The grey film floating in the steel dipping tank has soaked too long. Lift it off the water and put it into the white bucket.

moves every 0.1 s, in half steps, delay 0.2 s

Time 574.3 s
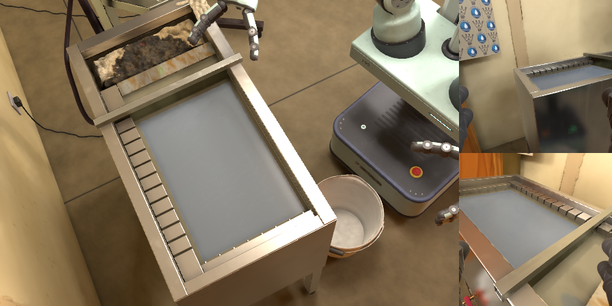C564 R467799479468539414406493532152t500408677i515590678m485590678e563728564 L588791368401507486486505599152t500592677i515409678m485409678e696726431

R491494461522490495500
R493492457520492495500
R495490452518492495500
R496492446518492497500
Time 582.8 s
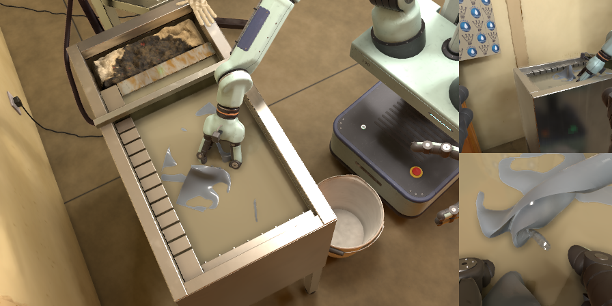C564 R458839402475578442408500539002t500485676i515509678m485510678e529752504 L588791368401507486486505599152t500592677i515409678m485409678e696726431

Rt500505500m500495500
Rt500505500
Rt500503500
Rt500511495i500490496m500491496
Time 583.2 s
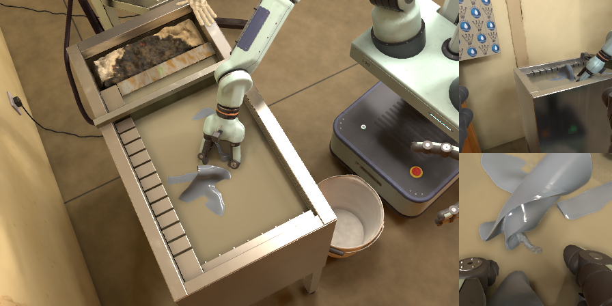C564 R458839402475578442408500539000t500489677i515505679m485506678e529752504 L588791368401507486486505599152t500592677i515409678m485409678e696726431

Rt500521489i500482491m500483492
Rt500528483i500477487m500477488
Rt500528484
hold
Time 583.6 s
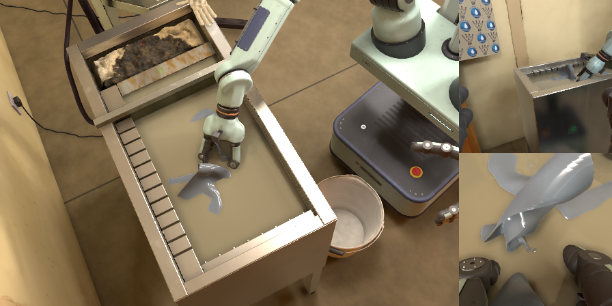C564 R458839402475578442408500539000t500490677i515505679m485506679e529752504 L588791368401507486486505599152t500592677i515409678m485409678e696726431

hold
R500486500
R500470500
R500450500
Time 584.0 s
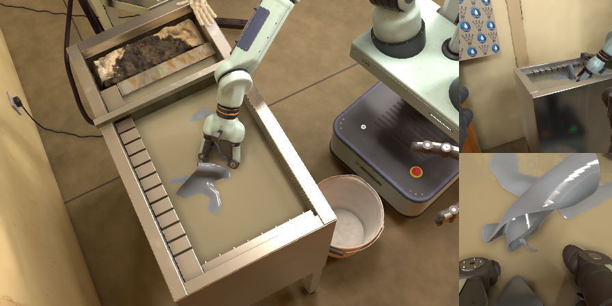C564 R458839402475578442408500539000t500490677i515504679m485505679e529752504 L588791368401507486486505599152t500592677i515409678m485409678e696726431

R502438500
R504420500498500500500
R504404502
R506398502498500502500
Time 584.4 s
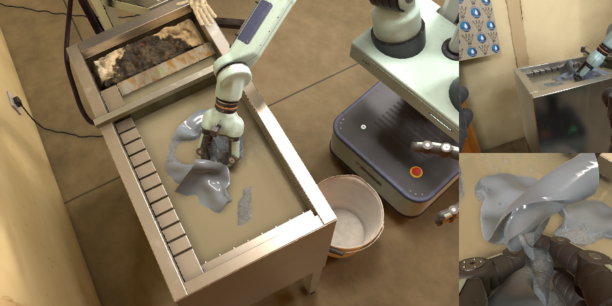C564 R458830402475578442408500539000t500490677i515504679m485505679e532749505 L588791368401507486486505599152t500592677i515409678m485409678e696726431

R506398502498502502500
R510398503496502502500
R510398505496504502500
R512400505496504502500
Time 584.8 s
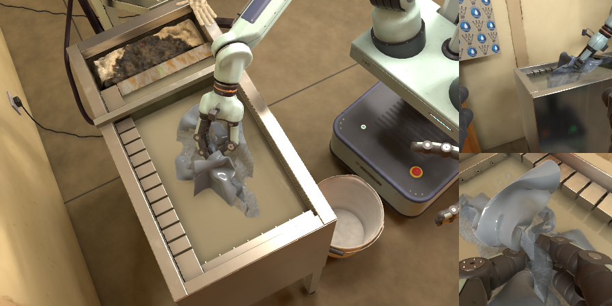C564 R459807402474576441408500540000t500490677i515504679m485505679e538743508 L588791368401507486486505599152t500592677i515409678m485409678e696726431

R514400505496504502500
R516400507496504502500
R515398509494506502500
R517402509494506504500
